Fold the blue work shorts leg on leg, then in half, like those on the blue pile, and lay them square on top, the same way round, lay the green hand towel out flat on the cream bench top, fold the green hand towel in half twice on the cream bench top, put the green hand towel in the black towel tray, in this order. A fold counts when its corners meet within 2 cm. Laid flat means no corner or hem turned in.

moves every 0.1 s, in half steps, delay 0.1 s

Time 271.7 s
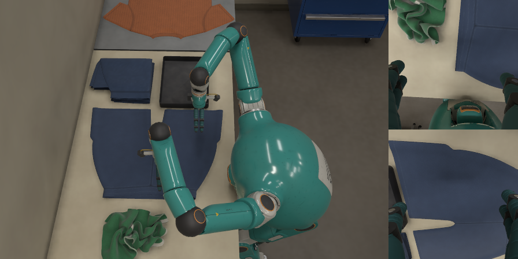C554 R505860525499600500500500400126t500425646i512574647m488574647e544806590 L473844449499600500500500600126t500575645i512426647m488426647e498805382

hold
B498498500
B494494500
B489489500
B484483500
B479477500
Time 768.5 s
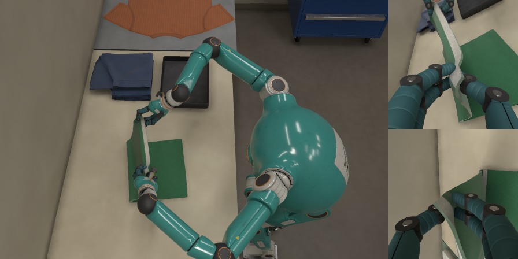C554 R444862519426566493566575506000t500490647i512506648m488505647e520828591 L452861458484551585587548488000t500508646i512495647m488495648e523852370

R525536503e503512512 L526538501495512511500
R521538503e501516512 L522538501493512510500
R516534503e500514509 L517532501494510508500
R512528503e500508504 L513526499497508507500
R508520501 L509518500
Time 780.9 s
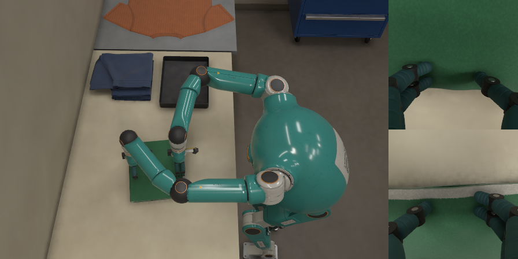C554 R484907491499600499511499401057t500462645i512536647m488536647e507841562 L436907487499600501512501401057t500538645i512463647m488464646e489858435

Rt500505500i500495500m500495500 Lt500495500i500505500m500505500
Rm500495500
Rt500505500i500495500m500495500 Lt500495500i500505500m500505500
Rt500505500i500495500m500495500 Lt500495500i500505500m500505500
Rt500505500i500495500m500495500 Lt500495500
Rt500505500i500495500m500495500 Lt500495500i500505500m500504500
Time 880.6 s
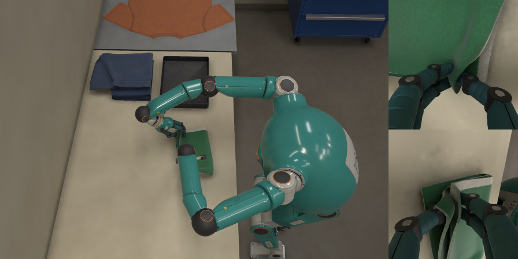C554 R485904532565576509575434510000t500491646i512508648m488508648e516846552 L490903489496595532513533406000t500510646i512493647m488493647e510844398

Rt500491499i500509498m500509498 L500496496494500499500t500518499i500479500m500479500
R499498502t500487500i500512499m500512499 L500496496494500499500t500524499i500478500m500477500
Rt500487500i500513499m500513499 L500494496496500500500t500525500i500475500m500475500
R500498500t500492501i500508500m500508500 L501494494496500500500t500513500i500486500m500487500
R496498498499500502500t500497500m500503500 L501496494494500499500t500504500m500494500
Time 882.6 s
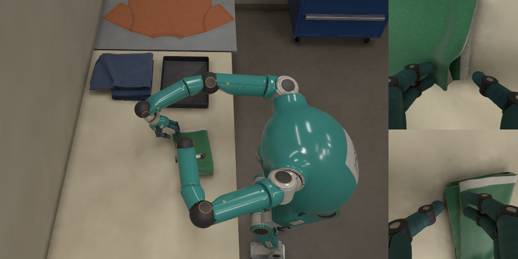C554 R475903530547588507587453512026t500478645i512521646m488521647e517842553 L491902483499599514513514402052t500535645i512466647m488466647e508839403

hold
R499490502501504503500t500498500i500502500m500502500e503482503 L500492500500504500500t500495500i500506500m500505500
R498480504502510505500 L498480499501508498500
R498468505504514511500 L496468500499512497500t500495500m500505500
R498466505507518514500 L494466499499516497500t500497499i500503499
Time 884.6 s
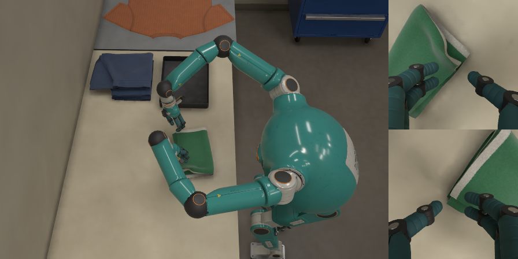C554 R479895538513599492569485429030t500476645i512523646m488523647e531815581 L484893485532594511433531432040t500529645i512472646m488472646e503844414

R509508504499534502500e511500520 L498508504512532492500
R509508504499534502500e510496516 L498512504512532492500
R509510504499536502500e511500520 L498516504512532492500
R509510504499536502500e509506524 L498518504514532493500
R509514504499534502500 L500522504512532492500
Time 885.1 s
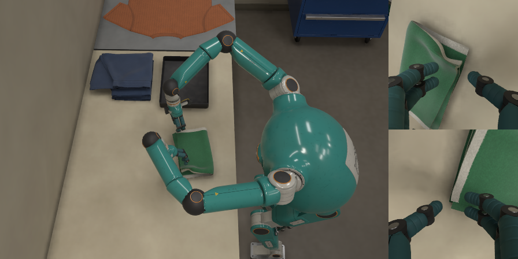C554 R481897539507599488542487410030t500476645i512523646m488523647e534814587 L483895485542590510419542459040t500529645i512472646m488472646e502849419

R507514503499530502500 L498520504511528494500
R505510502499526502500e506502511 L498518504509524495500
R504506502500520500500e504510515 L499514502506518496500
R504506502500514500500 L501510503506514496500
L499504502
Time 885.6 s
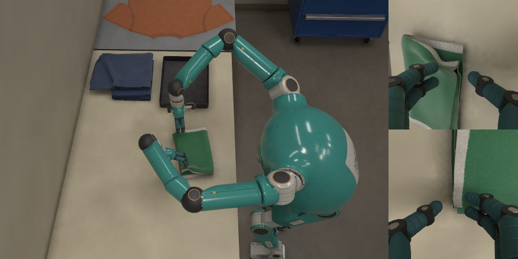C554 R483900540502599486516486402030t500476645i512523646m488523647e536816591 L483900486549587507414549485040t500529645i512472646m488472646e500854423

L500502500500502500500
hold
hold
R499504497498500499500t500495500i500504500m500504500
R498508495496500500500t500492500i500507500m500507500
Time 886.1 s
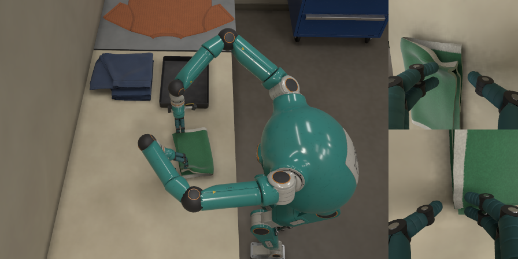C554 R483901540502599486513486402030t500476645i512523646m488523647e536816591 L483901487550587507414550489040t500529645i512472646m488472646e500854424

R498510495494500499500m500507500
R496510494492500499500
R496514489490500498500
R496514485489500500500
R498514484492500499500
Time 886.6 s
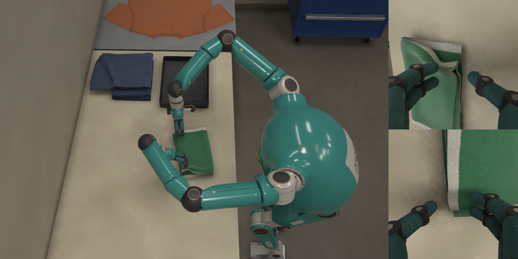C554 R482904537503598479513479403044t500469645i512530646m488530647e535819592 L483901487550587507414550489040t500529645i512472646m488472646e500854424

R499512482
R500508480496500500500
R501502483496500500500
R502498490490500498500
R501496498481500498500
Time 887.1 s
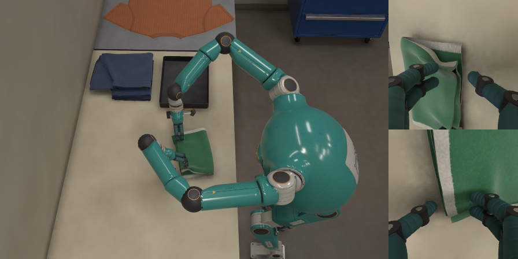C554 R482906532504596474513474404044t500468645i512530646m488530647e533821591 L483901486550587507414550488040t500529645i512472646m488472646e500854424

R500494504477500496500
R501492503477500496500
R499492502477500496500
R499492502477500496500
R500492504477502496500
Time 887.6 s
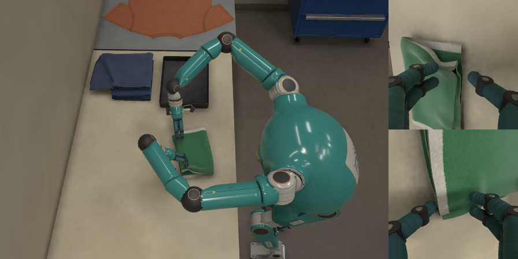C554 R482903533507589455512454412045t500468645i512530646m488530647e536827599 L483901486550587507414550488040t500529645i512472646m488472646e500854424

R501492503477502498500
R501494503478500499500
R500494504479500497500
R499494502477500496500
R499494502477500496500
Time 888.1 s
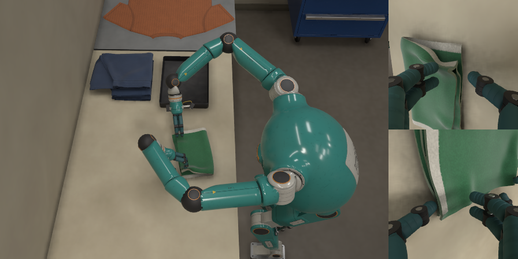C554 R482901533508577437510437423045t500468645i512530646m488530647e539834606 L483901486550587507414550488040t500529645i512472646m488472646e500854424

R501494503477500496500
R501494503477500496500
R499496502481500498500
R499496502484500497500
R502498501487500499500
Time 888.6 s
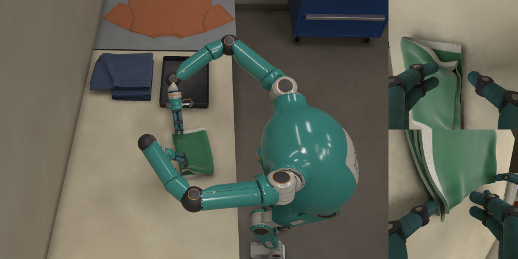C554 R482899533510563423508423437045t500468645i512530646m488530647e541841609 L483901487550587507414550488040t500529645i512472646m488472646e500854424

R500498500491500500500
hold
R500500500498500499500
hold
hold
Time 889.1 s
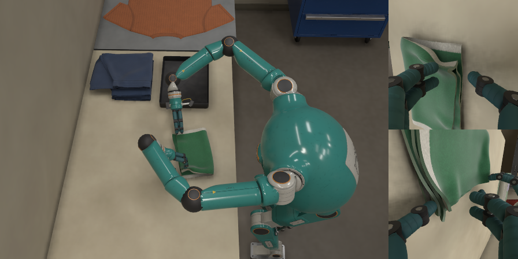C554 R482899533511558420508419442045t500468645i512530646m488530647e541844611 L483901486550587507414550488040t500529645i512472646m488472646e500854424

R501500498504500500500
R501500498506500501500
R500498496510500502500
R500498496514500502500
R501498494517500501500
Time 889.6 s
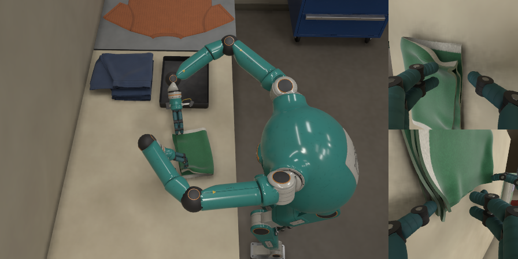C554 R482899533510562422508422438045t500468645i512530646m488530647e541842610 L483901487550587507414550488040t500529645i512472646m488472646e500854424

R501498494519500502500
R500498496521500503500
R502498496521500503500
R502498495521498503500
R501500494521498503500
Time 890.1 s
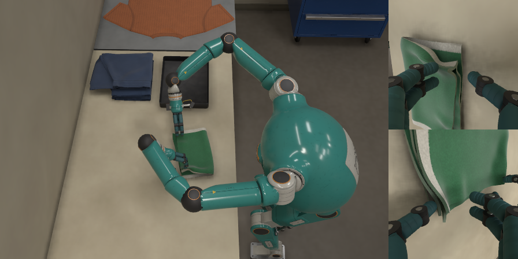C554 R483899532509577436510436424045t500468645i512530646m488530647e540835607 L483901487550587507414550488040t500529645i512472646m488472646e500854424

R501498494521500503500
R500498496521500503500
R500498496521500503500
R502500495521500503500
R502500495519500502500e494470475
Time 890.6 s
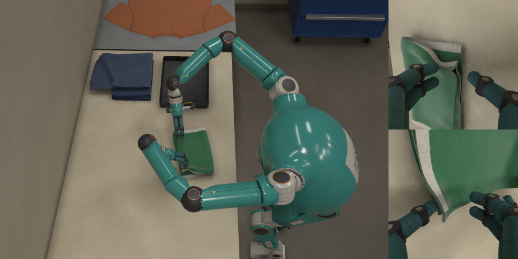C554 R483899531507588452512452413045t500468645i512530646m488530647e537828601 L483901487550587507414550488040t500529645i512472646m488472646e500854424

R500500496514500502500
R499500497510500502500
R500500500508500501500
hold
hold
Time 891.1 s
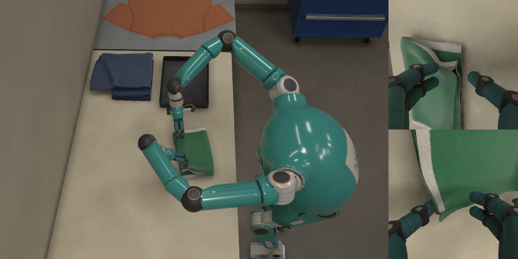C554 R483899530505593463512462408045t500468645i512530646m488530647e536823596 L483901487550587507414550488040t500529645i512472646m488472646e500854424

hold
hold
R501502498
R503504497503500499500
R504504495
R504504495504500502500
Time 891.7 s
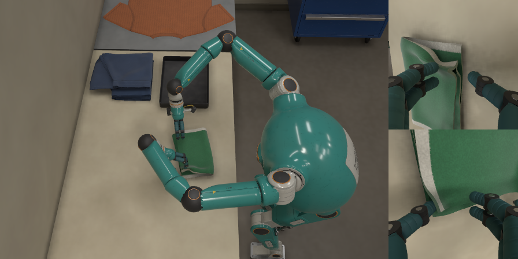C554 R483899530505593464512463408045t500468645i512530646m488530647e536822596 L483901487550587507414550488040t500529645i512472646m488472646e500854424

R504506495
R504506495502500501500
R503506497503500499500
R503504499
R503502499502500501500
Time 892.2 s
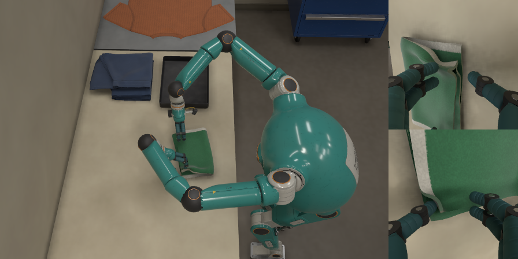C554 R485901529505594466512466407045t500468645i512530646m488530647e535822594 L483901487550587507414550488040t500529645i512472646m488472646e500854424

hold
R500500500
hold
Rt500504500i500496500m500496500
R499500502m500495500
R500500504t500505500i500496500m500495500
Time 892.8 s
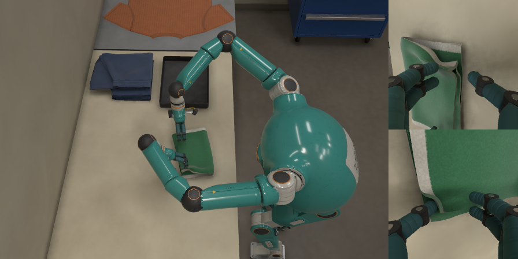C554 R485901529505594467512466407042t500470645i512529646m488529647e535821594 L483901487550587507414550488040t500529645i512472646m488472646e500854424

R500502504t500505500i500496500m500495500
R500502504t500504500i500496500m500495500
R499502506t500504500i500496500m500495500
R499500506t500504500i500496500m500495500
R498500505t500504500i500496500m500495500
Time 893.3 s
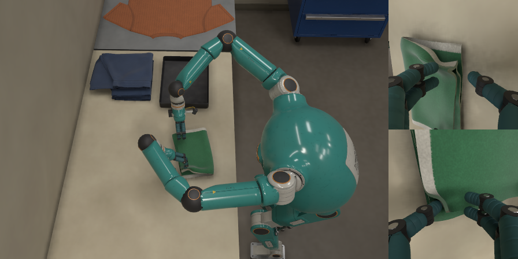C554 R485901530505594467512466407029t500476645i512523646m488522647e535822595 L483901487550587507414550488040t500529645i512472646m488472646e500854424

R498502504t500504500i500496500m500495500
R500502504t500504500i500496500m500495500
R499502506t500504500i500496500m500495500
R499502506t500504500i500496500m500495500
R500500504t500504500i500496500m500495500
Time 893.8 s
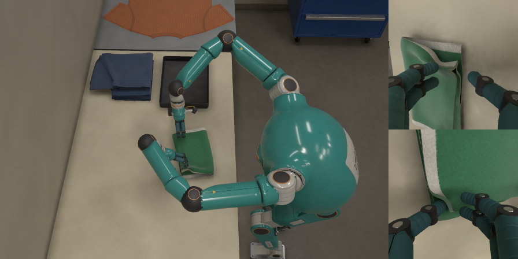C554 R484902531505594466512466407017t500482645i512517646m488515647e536822596 L483901487550587507414550488040t500529645i512472646m488472646e500854424

R500500504t500504500i500496500m500495500
R500502504t500504500i500496500m500495500
R500502504t500504500i500496500m500495500
R498502504t500504500i500496500m500495500
Rt500504500i500496500m500495500
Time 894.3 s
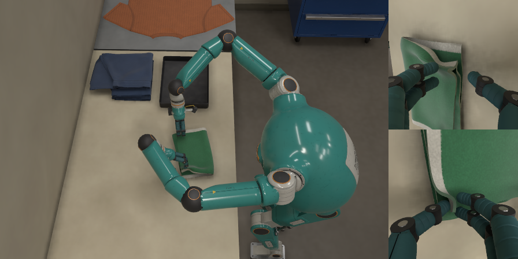C554 R484902533505594467513466407005t500488645i512512646m488508647e536822596 L483901487550587507414550488040t500529645i512472646m488472646e500854424

Rt500504500i500496500m500494499
R500498500t500505500i500496500m500494499
Rt500506500i500495500m500493499
Rt500501499i500494500
Ri500493499m500496498
Ri500492499
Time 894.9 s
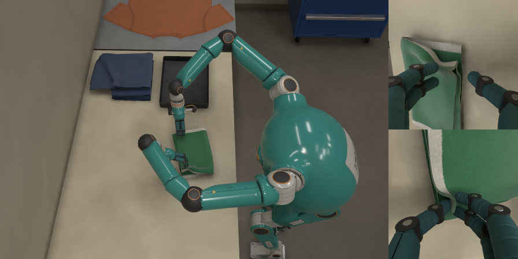C554 R484902533505594467512466407002t500489647i512509648m488506649e536822597 L483901487550587507414550488040t500529645i512472646m488472646e500854424

Rt500505498i500497498m500495498
Rt500511496i500494497m500491497
Rt500516494i500490495m500487495
Rt500519491i500487493m500484492
Ri500487494
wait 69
R499498502498496499500
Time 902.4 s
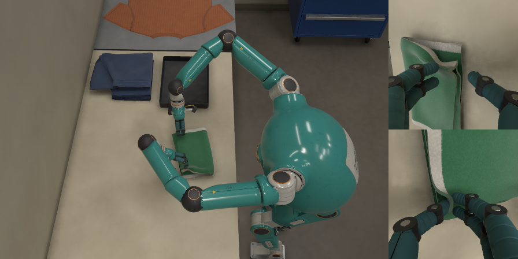C554 R484902533505594467512466407000t500489646i512506647m488506649e536822597 L483901487550587507414550488040t500529645i512472646m488472646e500854424

R500496504495492498500
R500494504492490499500
R500490504490486498500
R500488504486482496500
R500486504485482495500
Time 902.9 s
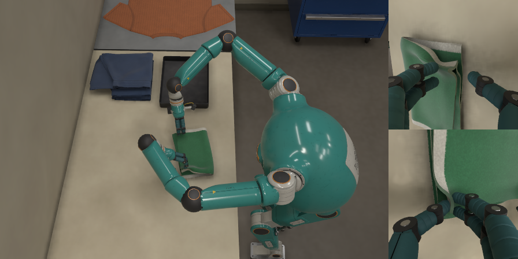C554 R484900534509592462520461410000t500489646i512506647m488506649e536825598 L483901487550587507414550488040t500529645i512472646m488472646e500854424

R501484503485480495500
R502484501486478496500
R502484501487478494500
R502484501487478494500
R503484499489478495500
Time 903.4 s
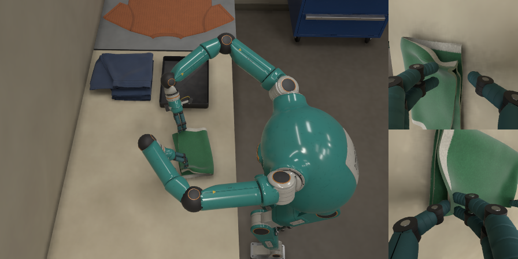C554 R485896534521586453534448421000t500489646i512506647m488506649e535830599 L483901487550587507414550488040t500529645i512472646m488472646e500854424

R506482496490478493500
R508482493490476493500
R508482493492476494500
R510484493494480495500
R510486493494484495500
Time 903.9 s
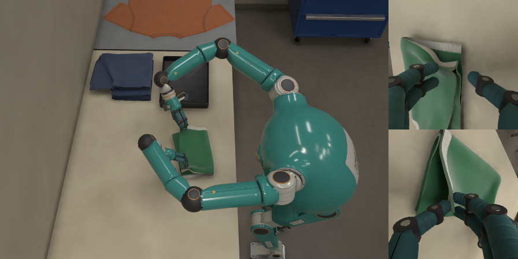C554 R487891533536579451547439436000t500489646i512506647m488506649e531833595 L483901487550587507414550488040t500529645i512472646m488472646e500854424

R507488494495486496500
R504492495496490498500
R502496496498496499500
hold
hold
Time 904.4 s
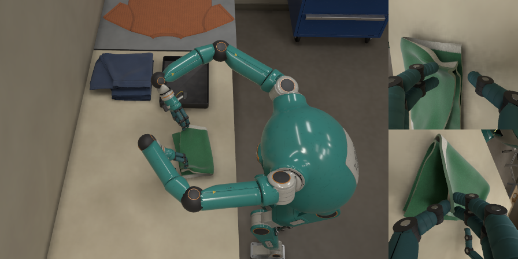C554 R489888532544576453552436444000t500489646i512506647m488506649e529834593 L483901486550587507414550488040t500529645i512472646m488472646e500854424

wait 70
R502498501 L498500505
L496498514
R503496499498500499500 L496498523
R505494498 L495500526
R505494498497500497500 L494500532
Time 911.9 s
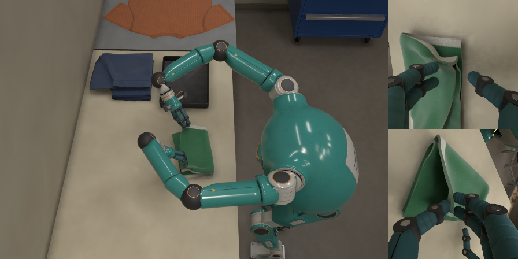C554 R489887532544576453552435444000t500489646i512507647m488506649e529834593 L483901489550587507414550488040t500529645i512472646m488472646e500854427

R505492498497500497500 L496500538
R504494500497500497500 L497500540
R504492500496500498500 L497498540
R505494498496500498500 L499498541
R505494498 L500500539
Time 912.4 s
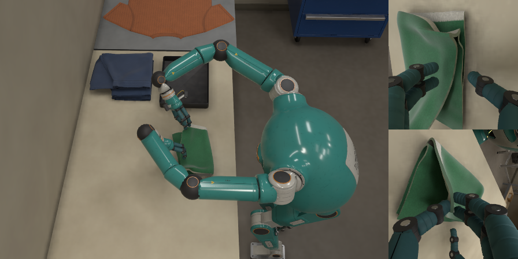C554 R491885531546574451550432446000t500489646i512507647m488506649e530834594 L481901499550586507414550488040t500529645i512472646m488472646e499855438

R505494498497500497500 L500502539e504492539
R505492498 L502500540
R504494500 L506500540
R503494499 L510504535
R503496499 L519502531
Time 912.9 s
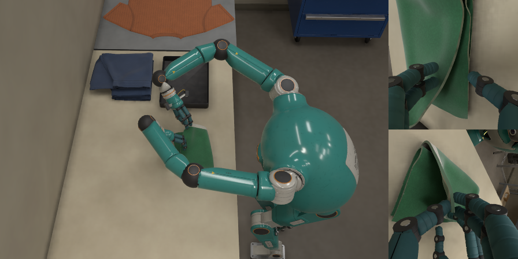C554 R492884531547572449549431447000t500489646i512507647m488506649e531834594 L482901511550586507414550489040t500529645i512472646m488472646e500854449

L528502521
L530502511
L527500503
R500500500 L522500501
L515500500
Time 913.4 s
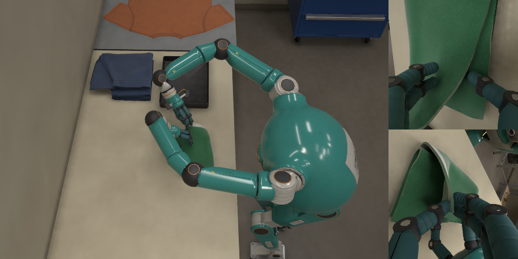C554 R493883531547572449549431447000t500489646i512507647m488506649e531833595 L489901516550587507414550488040t500529645i512472646m488472646e500855450

L509500500
hold
hold
hold
hold
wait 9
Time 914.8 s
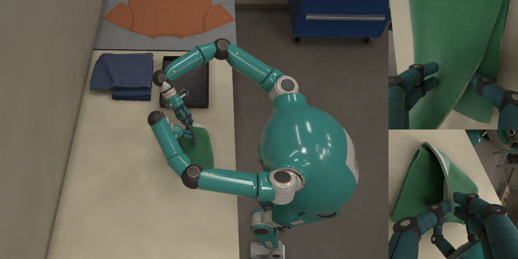C554 R493883531547572449549431447000t500489646i512507648m488506649e531833595 L491901516550587507414550488040t500529645i512472646m488472646e500855448

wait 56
L503500499
L508500497
L510500492
L512500488
L508500482
L506500476e497494472
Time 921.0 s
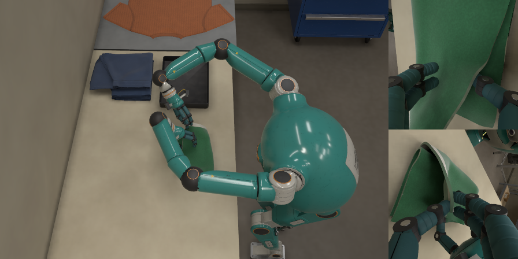C554 R493883531547572449549431447000t500489646i512507648m488506649e531833595 L493901515550587507414550488040t500529645i512472646m488472646e500856445

L503500475
L503498475
L503498473
L501500474
L501500474
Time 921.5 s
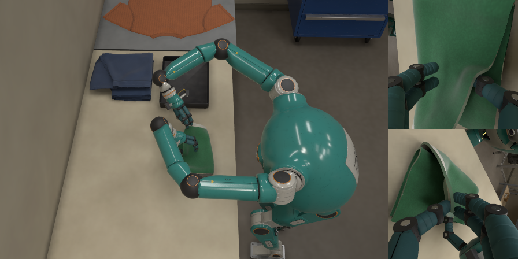C554 R493883531547572449549431447000t500489646i512507648m488506649e531833595 L494901507550587507414550488040t500529645i512472646m488472646e499855437

L501500474
L501500474
L503500475
L503500475
L503500475
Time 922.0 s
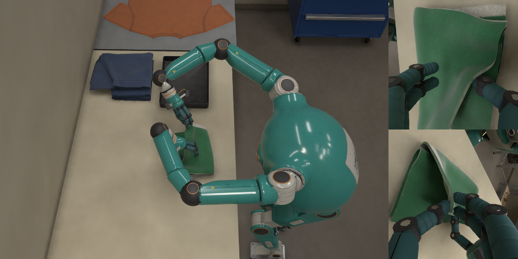C554 R493883531547572449549431447000t500489646i512507648m488506649e531833595 L495901500550587507414550488040t500529645i512472646m488472646e500856430

L502500477
L500500480
L502500486
L500500489e500492489
Re503494499
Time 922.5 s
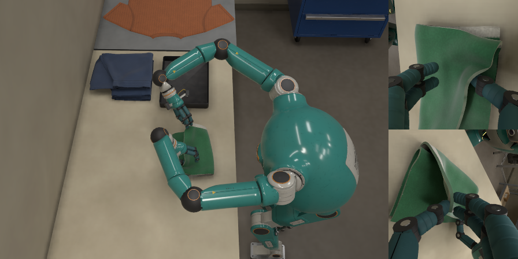C554 R493883531547572449549431447000t500489646i512507648m488506649e531833595 L495901494550587507414550489040t500529645i512472646m488472646e500856424

hold
hold
hold
hold
hold
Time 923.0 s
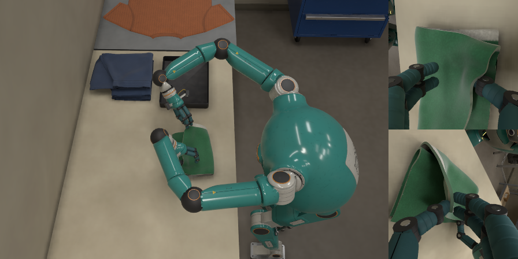C554 R493883531547572449549431447000t500489646i512507648m488506649e531833594 L495901494550587507414550489040t500529645i512472646m488472646e500855424

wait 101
L502500496
L501500494
L500500491
L501500487
L503500484
L501498483
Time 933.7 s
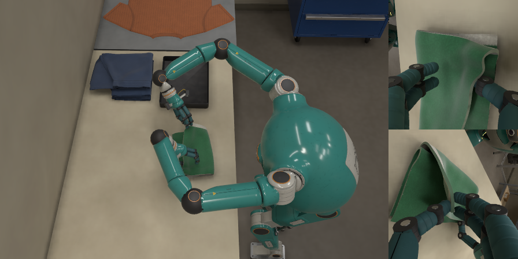C554 R493883531547572449549431447000t500490645i512507648m488507649e531833594 L495901492550587507414550489040t500529645i512472646m488472646e501855422

L501498483
L502500481
L502500481
L501500483
L501500483
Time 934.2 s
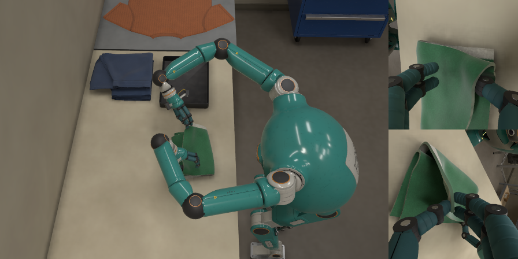C554 R493883531547572449549431447000t500490645i512507648m488507649e531833594 L496901487550587507414550488040t500529645i512472646m488472646e502855417

L502500481
L503502484
L502502486
L500500489
L501500494
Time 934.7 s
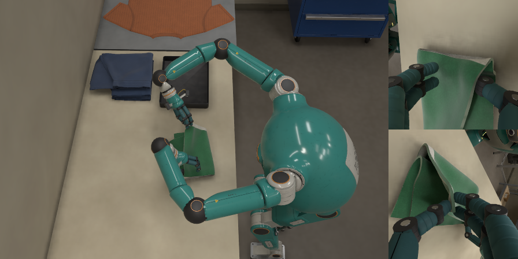C554 R493883531547572449549431447000t500490645i512507648m488507649e531833594 L496901482550587507414550489040t500529645i512472646m488472646e503855413

hold
hold
hold
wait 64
L498500499t500495500i500504500m500505500
L495502498
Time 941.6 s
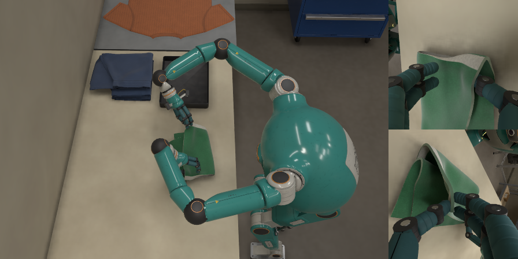C554 R493883531547572449549431447000t500490645i512507648m488507649e531833594 L497901482550587507414550488040t500529645i512472646m488472646e503855412

L494502499i500504500
L496502500t500496500i500504500m500505500
L496500500t500496500i500504500m500504500
L494500499t500496500i500504500m500504500
L494502499t500496500i500504500m500504500
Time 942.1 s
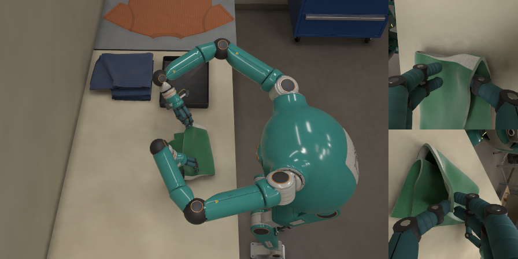C554 R493883531547572449549431447000t500490645i512507648m488507649e531833594 L495901481550587507414550488027t500522645i512478646m488479646e503855413

L496502500t500496500i500504500m500504500
L496502500t500496500i500504500m500504500
L496502500t500496500i500504500m500504500
L496502498t500496500i500504500m500504500
L495502498t500496500i500504500m500504500
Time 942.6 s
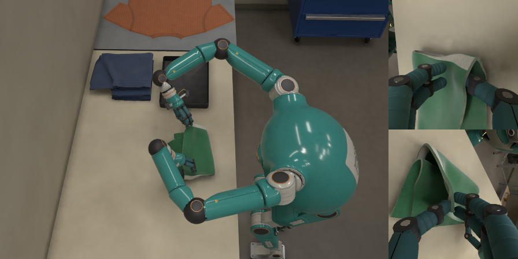C554 R493883531547572449549431447000t500490645i512507648m488507649e531833594 L494902481550587507414550488016t500517645i512483646m488484646e503855413

L494500499t500496500i500504500m500505500
L496500500t500496500i500504500m500505500
Lt500496500i500504500m500505500
Lt500496500i500504500m500505500
Lt500496500i500504500m500505500
